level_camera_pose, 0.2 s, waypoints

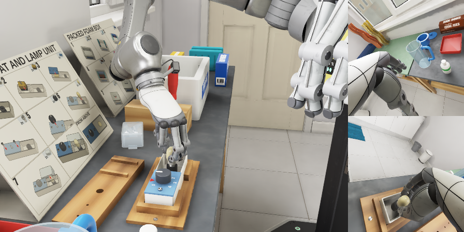R -6 372 704, 0 100 0, 49 0 -87, 25, tips 15 30 134, 26 73 135, 6 70 134, -12 46 60. L 169 103 334, 0 100 0, 82 0 57, 104, tips 9 10 133, 25 -112 135, 6 -113 135, -11 -113 131. Base. Camera 443, 0 38 93, 100 0 0
R498593426500600500549500413025t500500500i500500500m500500500r500500500 L542526334500600500582500557104t500500500i500500500m500500500r500500500 B500500500

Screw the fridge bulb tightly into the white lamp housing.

R498593426500600500549500413029t499498500i500502500m500502500r500499502
